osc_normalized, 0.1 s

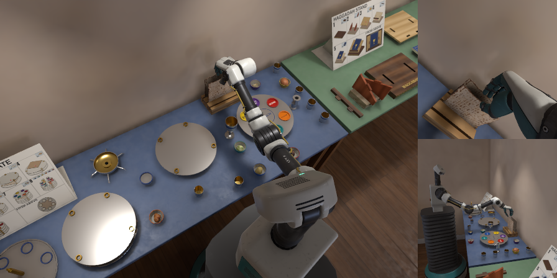R 695 -472 215, 22 -13 -97, 97 -3 23, 17, tips 15 31 124, 21 63 126, 4 63 126, -12 64 122, -27 66 109. Base. Camera 4 265 1268, 38 -37 -85, -67 -74 2

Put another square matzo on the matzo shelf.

[0.016, -0.030, -0.003, 0.040, -0.038, -0.053, 0.64, 0.000, 0.000, 0.000, 0.000, 0.000, 0.000, 0.000, 0.000, 0.000, 0.000, 0.000, 0.000, 0.000, 0.000, 0.000, 0.000, 0.000, 0.000]
